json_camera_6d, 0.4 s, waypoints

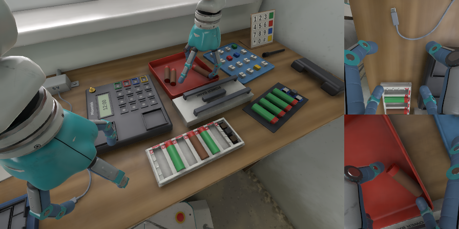R 86 -143 462, 1 60 80, 71 55 -43, 70, tips 0 -41 123, 86 0 117, 0 42 123, -87 0 116. L -126 86 233, -1 59 81, -94 -28 20, 90, tips 0 52 123, 52 0 123, 0 -52 123, -52 0 123. Base. Head -7 53. Camera 312, 0 -60 -80
{"right": {"position": [0.086, -0.143, 0.462], "rotation": [0.703, -0.573, 0.421, 0.711, 0.554, -0.433], "gripper": 0.070, "thumb": [0.000, -0.041, 0.123], "index": [0.086, 0.000, 0.117], "middle": [0.000, 0.042, 0.123], "ring": [-0.087, 0.000, 0.116]}, "left": {"position": [-0.126, 0.086, 0.233], "rotation": [-0.342, 0.758, -0.555, -0.940, -0.280, 0.197], "gripper": 0.090, "thumb": [0.000, 0.052, 0.123], "index": [0.052, 0.000, 0.123], "middle": [0.000, -0.052, 0.123], "ring": [-0.052, 0.000, 0.123]}, "base": [0.000, 0.000, 0.000], "head": [-0.119, 0.931]}

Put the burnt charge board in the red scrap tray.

{"right": {"position": [0.087, -0.155, 0.433], "rotation": [0.709, -0.568, 0.417, 0.705, 0.559, -0.437], "gripper": 0.070, "thumb": [0.000, -0.042, 0.123], "index": [0.095, 0.000, 0.109], "middle": [0.000, 0.042, 0.123], "ring": [-0.096, 0.000, 0.109]}, "left": {"position": [-0.126, 0.086, 0.233], "rotation": [-0.342, 0.758, -0.555, -0.940, -0.280, 0.197], "gripper": 0.091, "thumb": [0.000, 0.052, 0.123], "index": [0.052, 0.000, 0.123], "middle": [0.000, -0.052, 0.123], "ring": [-0.051, 0.000, 0.123]}, "base": [0.000, 0.000, 0.000], "head": [-0.119, 0.930]}
